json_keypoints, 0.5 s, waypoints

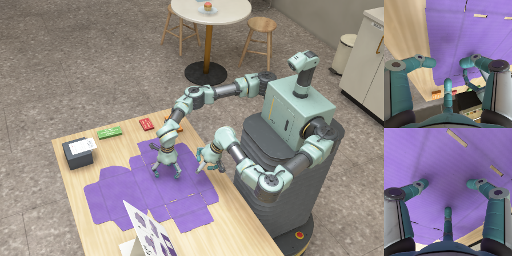R 617 -96 816, 0 0 -100, -100 0 0, 81, tips 0 -51 146, 43 24 145, -39 23 145. L 485 -15 873, 27 -26 -93, 83 56 8, 50, tips 0 33 133, 28 -17 133, -28 -17 133. Base. Camera 1067 969 2127, -35 -66 -67, -90 44 4
{"right": {"points": [617.7, -96.8, 936.4, 667.6, -96.6, 816.2, 566.8, -96.4, 816.6], "thumb": [0.0, -50.6, 146.0], "index": [42.5, 24.2, 145.3], "middle": [-39.4, 23.0, 145.5]}, "left": {"points": [453.0, 16.3, 984.1, 514.0, 4.6, 875.7, 456.6, -34.3, 869.9], "thumb": [0.0, 32.6, 133.3], "index": [28.5, -16.6, 133.4], "middle": [-28.4, -16.5, 133.4]}, "base": [0.0, 0.0, 0.000]}

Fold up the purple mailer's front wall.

{"right": {"points": [616.3, -97.8, 926.9, 669.3, -97.6, 806.7, 562.5, -97.4, 807.1], "thumb": [0.0, -50.4, 146.3], "index": [44.4, 25.9, 146.5], "middle": [-44.4, 25.7, 146.6]}, "left": {"points": [459.2, -26.6, 928.7, 500.5, -17.6, 811.2, 446.1, -60.5, 809.2], "thumb": [0.0, 33.2, 133.6], "index": [27.9, -16.1, 132.7], "middle": [-28.6, -16.7, 133.5]}, "base": [-0.3, -0.1, 0.000]}
